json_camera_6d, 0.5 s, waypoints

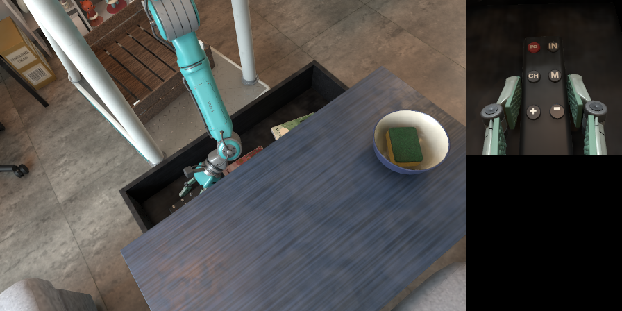R -146 143 1094, -57 74 35, -60 -67 44, 45. Camera 1357, -13 -46 -88
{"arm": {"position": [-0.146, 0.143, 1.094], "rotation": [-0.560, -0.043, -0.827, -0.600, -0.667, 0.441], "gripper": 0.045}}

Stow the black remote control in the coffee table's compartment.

{"arm": {"position": [-0.146, 0.143, 1.095], "rotation": [-0.561, -0.042, -0.827, -0.605, -0.661, 0.444], "gripper": 0.066}}
